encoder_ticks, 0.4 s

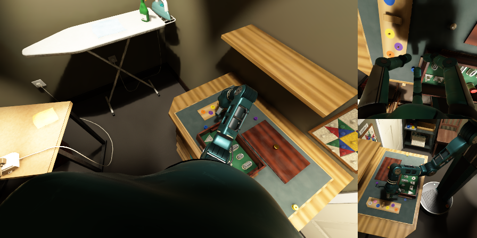R joints 5 31 85 28 -84 143, 591 10 99, 1 3 -100, -79 -61 -3, 31, tips 0 -24 152, 20 12 152, -20 12 153. Torso joints 686. Base. Camera 91 29 765, 47 22 -86, 43 -90 0
2107,2399,3017,2362,1088,3674,31,0,-24,152,20,12,152,-20,12,153,686,0,0,2048

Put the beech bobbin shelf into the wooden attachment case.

2056,2558,2695,2279,1326,3748,30,0,-24,152,21,12,152,-20,12,153,686,0,0,2048
